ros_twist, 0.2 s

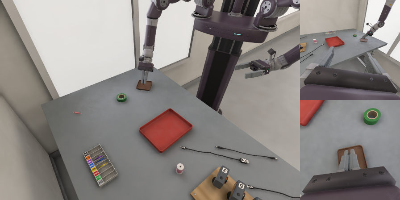R 517 -354 863, 61 20 -77, 30 -95 -1, 6. L 334 166 1022, 61 -77 -19, -79 -59 -16, 94. Base. Camera 1262 133 1541, -63 -37 -69, -51 86 1

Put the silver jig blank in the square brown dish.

right_twist: {linear: {x: 0.009, y: 0.002, z: -0.055}, angular: {x: 0.00, y: 0.00, z: 0.00}}
right_gripper: {position: 0.000}
left_twist: {linear: {x: 0.002, y: 0.001, z: -0.001}, angular: {x: 0.00, y: 0.00, z: 0.00}}
left_gripper: {position: 0.094}
cmd_vel: {linear: {x: 0.000, y: 0.000}, angular: {z: 0.00}}
